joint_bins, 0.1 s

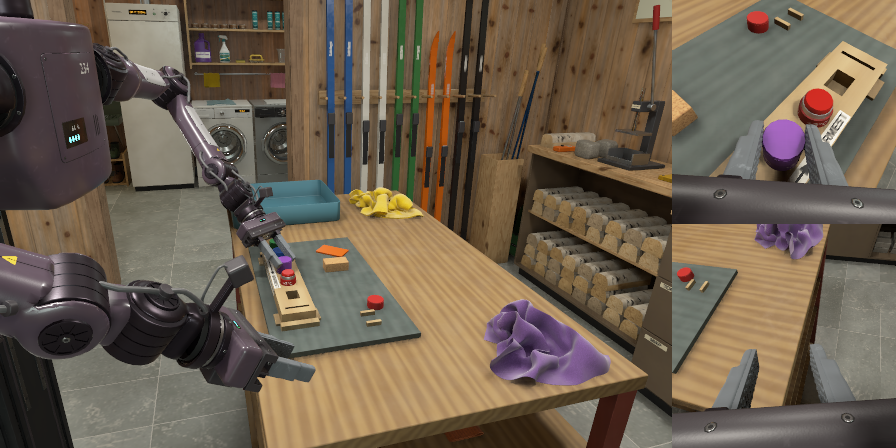R joints 7 94 -46 120 1 -3 -106, 484 -291 1034, 71 42 -57, 50 -86 0, 45. L joints 54 79 -106 113 6 -1 -120, 445 220 935, 58 -54 -61, -68 -73 0, 36. Torso joints 857. Base. Camera 505 -786 1414, 6 93 -36, 100 -6 1

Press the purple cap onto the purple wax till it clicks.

128 128 128 128 127 128 128 105 128 128 128 127 128 128 128 0 128 128 128 128
